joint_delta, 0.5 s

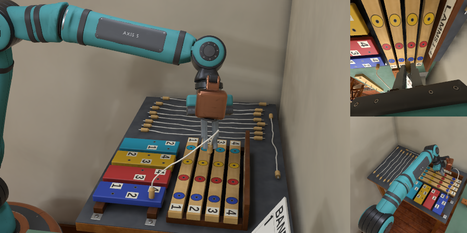R joints 38 13 88 -31 76 87, 575 -548 135, -25 -44 -86, 88 -48 -1, 13. Base. Camera 45 -1278 642, 46 78 -43, 86 -51 0

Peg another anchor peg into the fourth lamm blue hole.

R528562492338445569487 B500500500
